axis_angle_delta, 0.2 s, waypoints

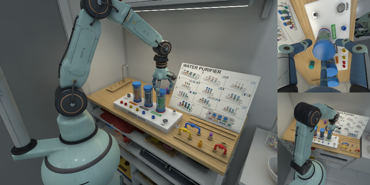R 159 -430 165, 1 -1 -100, 2 100 -1, 68, tips 0 -42 146, 36 21 146, -36 21 146. Base. Camera -599 -226 591, 87 -9 -48, -13 -99 -5

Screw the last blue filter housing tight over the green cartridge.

position: 0.0 0.0 0.0; rotation: 0.00 -0.01 1.00 5.2; gripper: 6.8; thumb: 0.0 0.0 0.0; index: 0.0 0.0 0.0; middle: 0.0 0.0 0.0
base: 0.0 0.0 0.0
